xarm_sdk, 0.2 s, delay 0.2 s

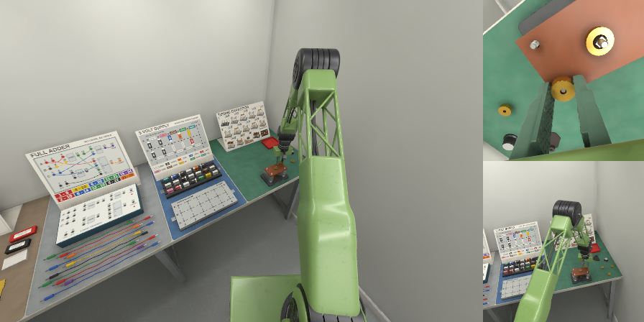R 874 -81 85, 0 0 -100, -21 98 0, 24. Base. Head -1 44. Camera 22 193 919, 72 -1 -69, -2 -100 0
arm.set_servo_cartesian([873.8, -80.9, 84.7, -179.9, 0.0, -168.0])
arm.set_gripper_position(197)
base.move(0.0, 0.0, 0.0)
head.move(-1.2, 43.5)

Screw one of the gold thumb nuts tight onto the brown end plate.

arm.set_servo_cartesian([873.8, -80.9, 85.7, -179.9, 0.0, -169.6])
arm.set_gripper_position(280)
head.move(-1.3, 43.6)
